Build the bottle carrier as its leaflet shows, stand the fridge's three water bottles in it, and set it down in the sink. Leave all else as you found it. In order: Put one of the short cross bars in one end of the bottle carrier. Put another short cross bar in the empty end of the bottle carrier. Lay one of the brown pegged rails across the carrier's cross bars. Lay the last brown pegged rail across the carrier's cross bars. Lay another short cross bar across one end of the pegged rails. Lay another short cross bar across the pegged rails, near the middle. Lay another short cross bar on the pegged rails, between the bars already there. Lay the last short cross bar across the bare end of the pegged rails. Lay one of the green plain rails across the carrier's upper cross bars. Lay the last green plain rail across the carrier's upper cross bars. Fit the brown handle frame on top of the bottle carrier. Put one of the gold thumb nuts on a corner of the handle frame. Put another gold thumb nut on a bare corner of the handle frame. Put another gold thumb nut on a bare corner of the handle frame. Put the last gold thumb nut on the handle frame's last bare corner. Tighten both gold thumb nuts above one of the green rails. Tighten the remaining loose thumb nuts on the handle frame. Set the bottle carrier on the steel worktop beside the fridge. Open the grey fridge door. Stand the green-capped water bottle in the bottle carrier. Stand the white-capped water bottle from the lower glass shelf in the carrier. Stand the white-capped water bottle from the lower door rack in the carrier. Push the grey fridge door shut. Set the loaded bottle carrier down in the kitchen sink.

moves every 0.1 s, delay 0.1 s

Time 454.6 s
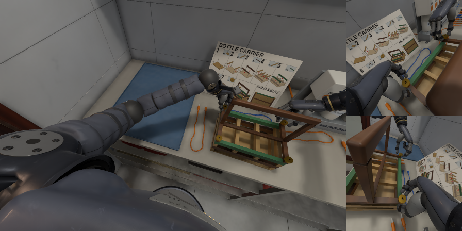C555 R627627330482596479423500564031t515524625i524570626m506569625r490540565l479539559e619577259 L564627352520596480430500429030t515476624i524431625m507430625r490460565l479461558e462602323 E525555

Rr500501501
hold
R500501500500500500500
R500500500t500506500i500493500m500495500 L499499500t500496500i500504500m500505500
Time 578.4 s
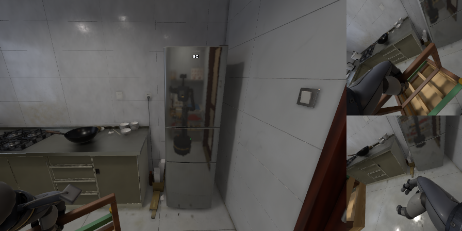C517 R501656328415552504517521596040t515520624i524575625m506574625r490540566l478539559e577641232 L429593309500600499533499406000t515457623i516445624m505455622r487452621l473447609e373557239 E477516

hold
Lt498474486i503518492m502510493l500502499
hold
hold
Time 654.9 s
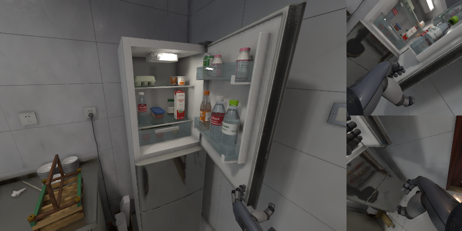C517 R561655310433552554571521568040t515520624i524575625m506574625r490540566l478539559e565641188 L572602340578500563563500422071t515497624i521410625m504410625r487410621l473412610e476625293 E513517

L457501500t500495500i500506500m500505500r500505500l500500499e461511503
L451500507t500495500m500505500r500504500e454508505
L451500514t500495500i500503500m500501500l499498498e452504507
L462499515t501484499i500508500m500504500e462500506
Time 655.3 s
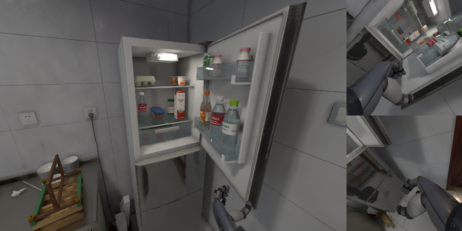C517 R561655310433552554571521568040t515520624i524575625m506574625r490540566l478539559e565641188 L554602342578500563563500422059t515490624i521417625m504416625r488416621l474417611e461628296 E513517

L476500511t500496500i500503500m500502500
L489500506t500503500i500498500m500501500
hold
hold
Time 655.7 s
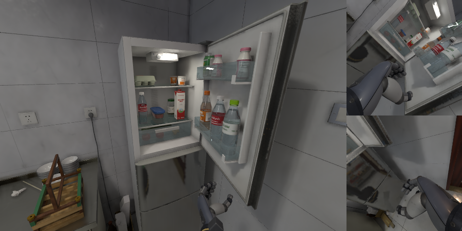C517 R561655310433552554571521568040t515520624i524575625m506574625r490540566l478539559e565641188 L545602345578500563563500422052t515486624i521419625m504418625r488417621l472415609e449628297 E513517

hold
hold
hold
hold
L499504500498500502500
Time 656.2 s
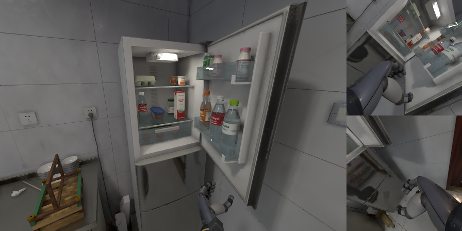C517 R561655310433552554571521568040t515520624i524575625m506574625r490540566l478539559e565641188 L545602345578500563563500422055t515488624i521418625m504418625r488417621l472415609e449628297 E513517

L498510501495501504500e498506493
L496516503491502505500e497511486
L494523503488503507500e496515480
L491529501486504508500e494518474
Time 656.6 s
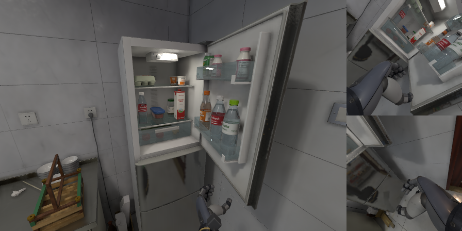C517 R561655310433552554571521568040t515520624i524575625m506574625r490540566l478539559e565641188 L544608346579510561561496421055t515488624i521418625m504418625r488417621l472415609e448630294 E513517

L488534499484506509500e492520468
L484537497483508509500e491521463
L480540495484510508500e489520458
L476540492485511507500e488519453
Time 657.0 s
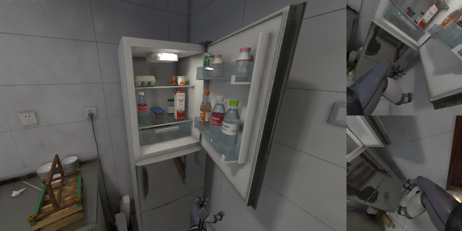C517 R561655310433552554571521568040t515520624i524575625m506574625r490540566l478539559e565641188 L538624345582533547554484418055t515488624i521418625m504418625r488417621l472415609e445638282 E513517

L471538490487511505500e488516450
L465536488489511504500e487513447
L460534486492510503500e486509445
L456530485495509502500e486505445
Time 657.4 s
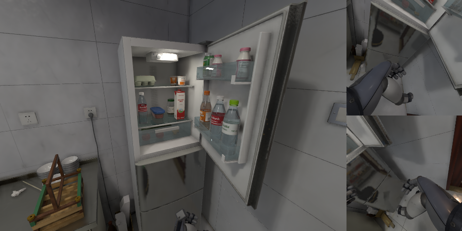C517 R561655310433552554571521568040t515520624i524575625m506574625r490540566l478539559e565641188 L525640340585546526542472414055t515488624i521418625m504418625r488417621l472415609e440645261 E513517

L454526485498507501500e486501447
L452521486501505501500e487497450
L453517486503503502500e488494454
L455514486504502503500e489492459
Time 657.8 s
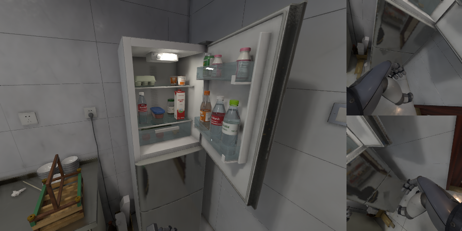C517 R561655310433552554571521568040t515520624i524575625m506574625r490540566l478539559e565641188 L506650333586547517534471411055t515488624i521418625m504418625r488417621l472415609e434646238 E513517

L460511487504501504500e491492465
L466508489503500504500e493492472
L474505492503500503500e496493479
L483503494502500502500e497495486
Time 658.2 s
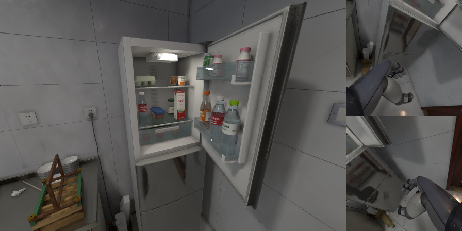C517 R561655310433552554571521568040t515520624i524575625m506574625r490540566l478539559e565641188 L489655328584551519534477409055t515488624i521418625m504418625r488417621l472415609e430643223 E513517

L492501497501500501500e499498493
hold
hold
hold
L500500500
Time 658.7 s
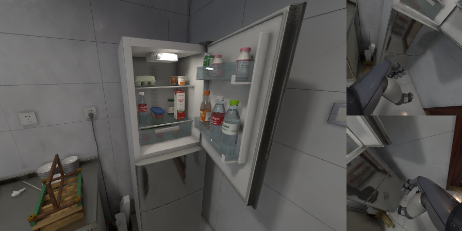C517 R561655310433552554571521568040t515520624i524575625m506574625r490540566l478539559e565641188 L486655326583552519534479408055t515488624i521418625m504418625r488417621l472415609e429641219 E513517

Lt500501500i500499500
Lt500505501i501494501m500497500r500505499l500501500
Lt500513501i502487501m501489501r500522491l502515500
Lt500519499i502481499m502482500r502540468l505537487
Lt500518498i502486499m502481500r503535452l506544463
Lm501487499r502517462l504526455
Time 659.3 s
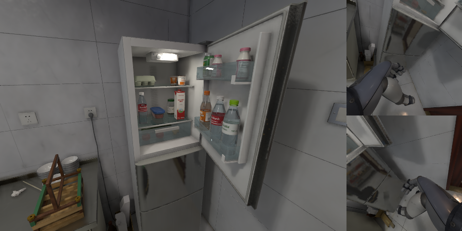C517 R561655310433552554571521568040t515520624i524575625m506574625r490540566l478539559e565641188 L486655326583552519534479408081t515501625i523404626m505406626r488443608l475435607e429641219 E513517

Li501496499l501506468
Ll500499487
Lr500500498l500499497
L502497502t500489501i500508501m500508500r500499496l500500498e497500504
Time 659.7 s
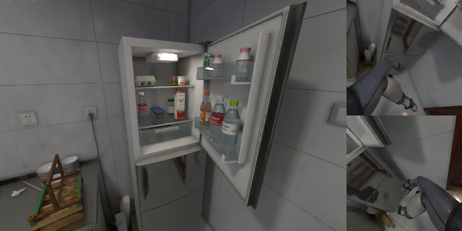C517 R561655310433552554571521568040t515520624i524575625m506574625r490540566l478539559e565641188 L486655326583552519534479408096t515512623i524395625m506394625r490460570l479461562e429641219 E513517

L505489505501501499500i500512500m500512500e491501511
L510477510502502497500t500486501i500510500m500512500e491503520
L515462516503502495500t500488500i500505498m500512500r500500499e500508530
L520451521503503494500t500489500i500509499m500512500e510511540
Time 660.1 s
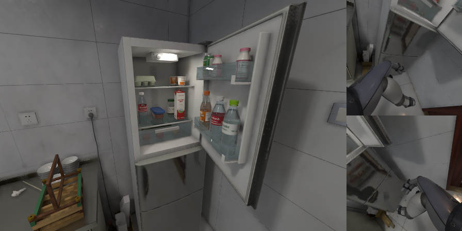C517 R561655310433552554571521568040t515520624i524575625m506574625r490540566l478539559e565641188 L488650329585550519533480408079t515500624i524408626m506405625r490459567l478461560e427642224 E513517

L524446522503504494500t500496500i500502500m500502500e509509549
L524445523504504494500t501485499i500508500m500507499r500500498l501500498e502503556
L523445523504504493500t500499500i500501500m500501500r500500499l501500500e506501557
L522446523504504493500t501487499i499508500m500508499r500500499l500500499e516499556
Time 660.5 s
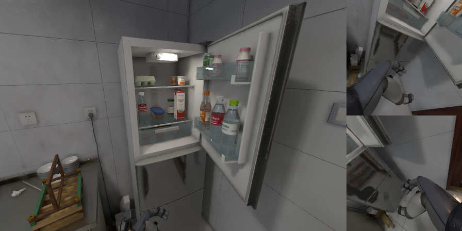C517 R561655310433552554571521567040t515520624i524575625m506574625r490540566l478539559e565641188 L498628338589541517527482405059t515488624i524414626m506414625r490460566l479461559e429645244 E513517

L523446523504504493500t500505500i500501500m500501500r500500501l500500501e523496555
L524445523504503493500i500501500e516489558
L524445523504503493500e510482559
L523445523504504494500e515479555
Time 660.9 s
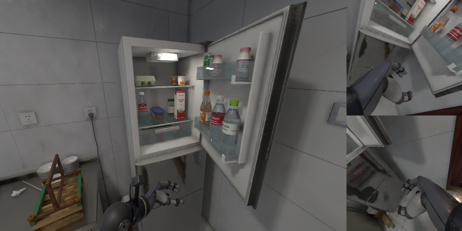C517 R561655310433552554571521567040t515520624i524575625m506574625r490540566l478539559e565641188 L508604348594531514520485403053t515486624i523418625m506418625r490460566l479461559e436643268 E513517

L523445523504504494500e518475552
L523445523504503493500e513471550
L524445523504503493500e514469546
L523445523504504493500e510464544
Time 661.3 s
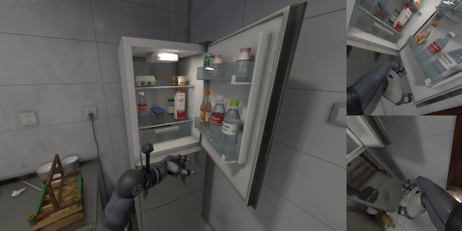C517 R561655310433552554571521567040t515520624i524575625m506574625r490540566l478539559e565641188 L518581358597522511513489401056t515489624i523418625m506418625r490460566l479461559e442632291 E513517

L523445523504504493500e511462540
L523446523504503493500e507458538
L524446523504503493500e512458533
L523446523504503493500e509455530
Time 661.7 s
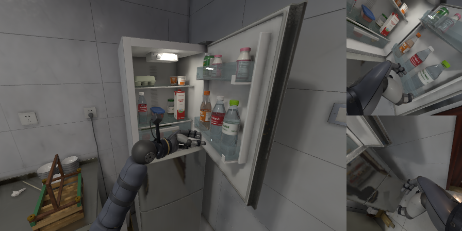C517 R561655310433552554571521567040t515520624i524575625m506574625r490540566l478539559e565641188 L528557367599511506506494400056t515489624i523418625m506418625r490460566l479461559e446616309 E513517

L523447522504503494500e508453527
L519454520503503495500e505457521
L513467514502502496500e506470513
L507481509501501497500
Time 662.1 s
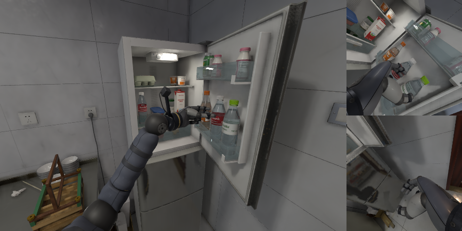C517 R561655310433552554571521567040t515520624i524575625m506574625r490540566l478539559e565641188 L537535376600503501501499400056t515489624i523418625m506418625r490460566l479461559e449597320 E513517

hold
hold
L500501500
hold
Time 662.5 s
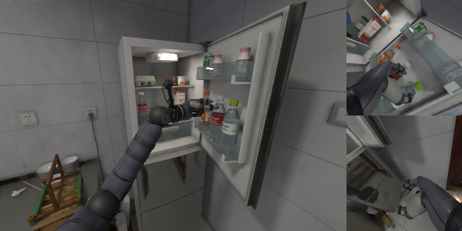C517 R561655310433552554571521567040t515520624i524575625m506574625r490540566l478539559e565641188 L539530379600500500500500400056t515489624i523418625m506418625r490460566l479461559e451592322 E513517

hold
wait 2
L508500500t500495500i500505500m500504500e499494502
L517499500e500490503
L525499500501499500500i500501500m500501500e502484505
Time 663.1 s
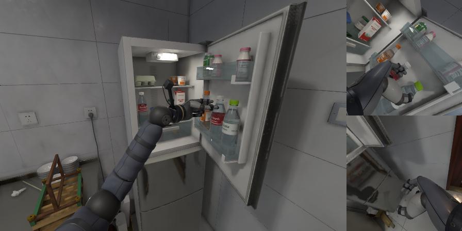C517 R561655310433552554571521568040t515520624i524575625m506574625r490540566l478539559e565641188 L541530379600500500500499400054t515488624i523419625m506419625r490460566l479461559e451592322 E513517

L529499499t501486498i500506499m500506499r500500498l500500499e503482505
L528500499t500496500i500503500m500502500r500500499l501500500e506484504
L524500499t500488498i500507499m500507499r500500498l500499498e511489502
L520500500t499507501i500497500m500498501r500500501l500500501e514493501
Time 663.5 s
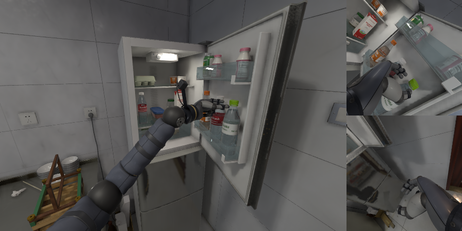C517 R561655310433552554571521568040t515520624i524575625m506574625r490540566l478539559e565641188 L552530379600500501501500400037t516477623i523426625m506424624r490460565l479461559e453585324 E513517

L517499500
L510500500
hold
Lt500501500
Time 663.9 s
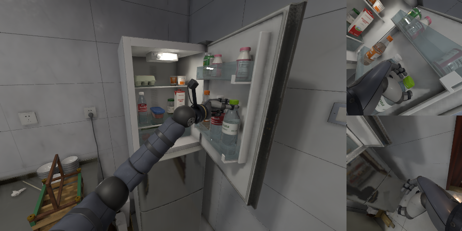C517 R561655310433552554571521567040t515520624i524575625m506574625r490540566l478539559e565641188 L559529379600500501501500400045t515483624i523423625m506423625r490460566l478461560e458582324 E513517

hold
hold
hold
Lt500495500i500504500m500505500
hold
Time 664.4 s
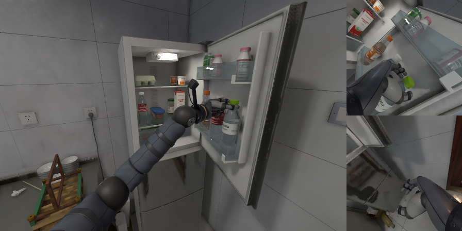C517 R561655310433552554571521568040t515520624i524575625m506574625r490540566l478539559e565641188 L559529379600500501501500400046t515484624i523423625m506423625r490460566l478461560e458583324 E513517

Lt500495500i500504500m500505500
Lt500496500i500504500m500505500
L500500500t500496500i500504500m500505500
Lt500496500i500504500m500505500
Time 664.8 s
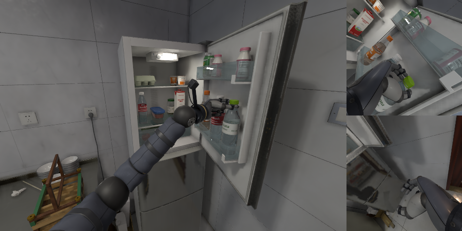C517 R561655310433552554571521568040t515520624i524575625m506574625r490540566l478539559e565641188 L559529379600500501501500400035t515478624i523428625m506429625r490460566l478461560e458583324 E513517

Lt500496500i500504500m500505500
Lt500496500i500504500m501500500
Lt500499499i500499500m500501499
Lt501491498i500502499m500505498r500500499l501500499
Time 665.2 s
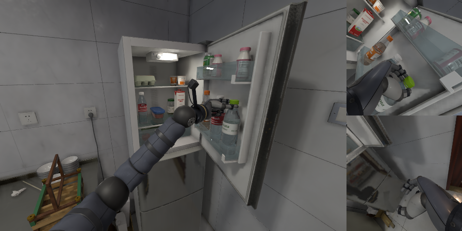C517 R561655310433552554571521568040t515520624i524575625m506574625r490540566l478539559e565641188 L559529379600500501501500400027t515475625i524432625m506433626r490460566l478461560e458583324 E513517

Lt502484496i499507498m499509497r500500497l501500497
Lt502483495i499509498m500510497
Lt502483495i499509498r500500497l501500497
Lt503482494i499509498m499511496r500500497l501500497
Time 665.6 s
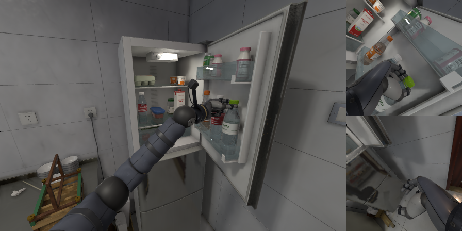C517 R561655310433552554571521568040t515520624i524575625m506574625r490540566l478539559e565641188 L559529379600500501501500400024t515472624i523432625m506433625r490460564l479461557e458583324 E513517

Lm499511496r500500497
Lr500500497l500500498
Lr500500497l500500498
hold
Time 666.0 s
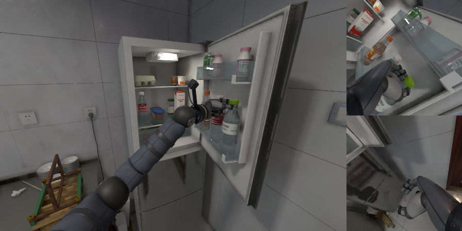C517 R561655310433552554571521568040t515520624i524575625m506574625r490540566l478539559e565641188 L559529379600500501501500400024t515472624i523432625m506434625r490460560l479461554e458583324 E513517

Lr500499498l500499498
L500497500
L500492500
L500483499t503482495r499499499l500499499
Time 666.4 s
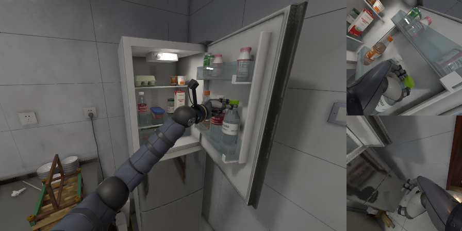C517 R561655310433552554571521568040t515520624i524575625m506574625r490540566l478539559e565641188 L559529379600500501501500400023t514472624i523432625m506434625r490459558l479460552e458582324 E513517

L499473498
L499467497
L499465498t505481494r500498499l500499500
L492472497
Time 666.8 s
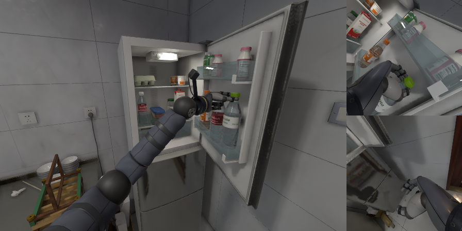C517 R561655310433552554571521567040t515520624i524575625m506574625r490540566l478539559e565641188 L559521379600500501501500400023t513472624i523433625m506435625r490459557l478459551e460576325 E513517

L478484495e484492503
L464492494
L456496493
L456498492
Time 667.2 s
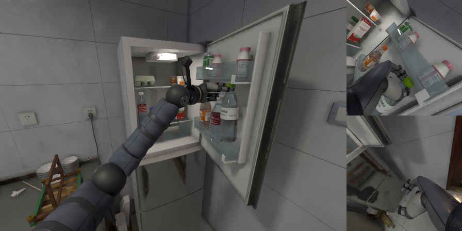C517 R561655310433552554571521568040t515520624i524575625m506574625r490540566l478539559e565641188 L551513377600500501501500400023t514472624i523433625m506435625r490457556l478458551e454572326 E513517

L460499492
L470498493
L481499495
L490499497
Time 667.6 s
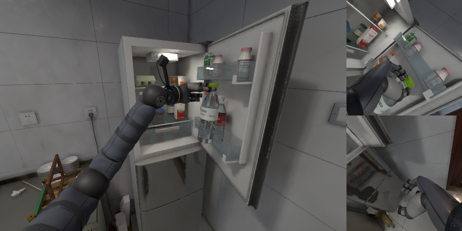C517 R561655310433552554571521568040t515520624i524575625m506574625r490540566l478539559e566641188 L535513375600500501501500400023t514472624i523433625m506435625r490457556l478458551e443576325 E513517

L496499498
hold
hold
hold
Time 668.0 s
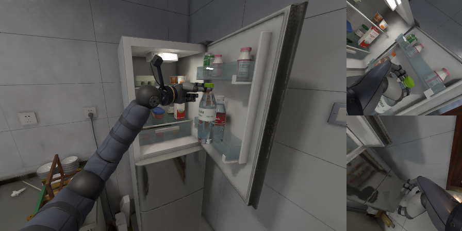C517 R561655310433552554571521568040t515520624i524575625m506574625r490540566l478539559e565641188 L532513374600500501501500400023t514472624i523433625m506435625r490457556l478458551e440577325 E513517

hold
L500498499
hold
Lt505481495i499509498m499508497
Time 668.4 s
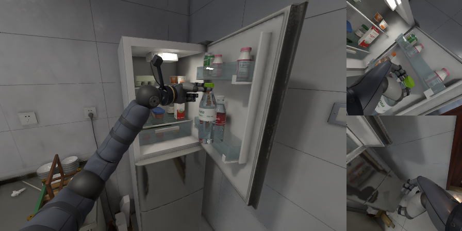C517 R561655310433552554571521567040t515520624i524575625m506574625r490540566l478539559e565641188 L532513374600500501501500400023t514472624i523433625m506435625r490457556l478458551e440577325 E513517

hold
hold
B500500501
B500500504
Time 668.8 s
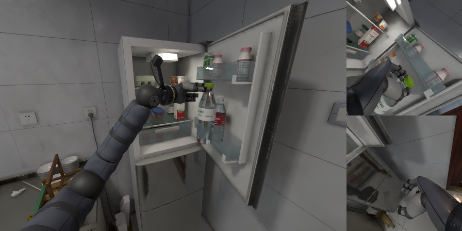C517 R561655310433552554571521567040t515520624i524575625m506574625r490540566l478539559e565641188 L532513374600500501501500400023t514472624i523432625m505435625r490457556l478458551e440577325 E513517

B500500509
B501500517
B502500524
L497498499 B502500530
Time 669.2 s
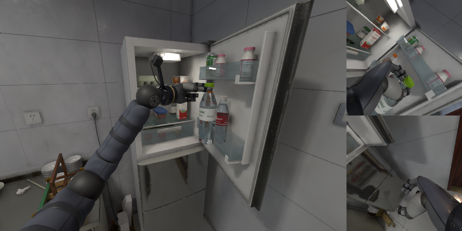C517 R561655310433552554571521568040t515520624i524575625m506574625r490540566l478539559e565641188 L532513374600500501501500400023t514472624i523432625m505435625r490457556l478458551e440577325 E513517

L497499500 B502500536
B503500543
R499499499 B504500548
B504500553
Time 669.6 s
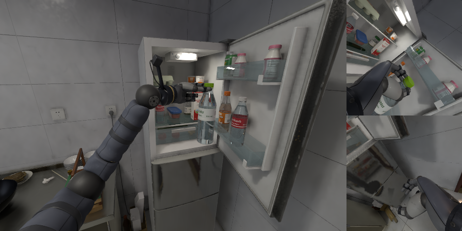C517 R561655310433552554571521568040t515520624i524575625m506574625r490540566l478539559e565641188 L532513374600500501501500400023t514472624i523432625m505435625r490457556l478458551e440577325 E513517

Lt506482494i500510497 B504500559
R499500500 L498498499 B505500564
B505500569
B505501572
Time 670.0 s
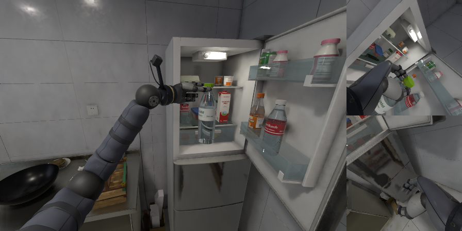C517 R560655310433552554571521568040t515520624i524575625m506574625r490540566l478539559e565641188 L531513374600500501501500400023t514472624i523433625m505435625r490457556l478458551e440577325 E513517

B505501576
B505501579
B505501582
R499499499 B506501584
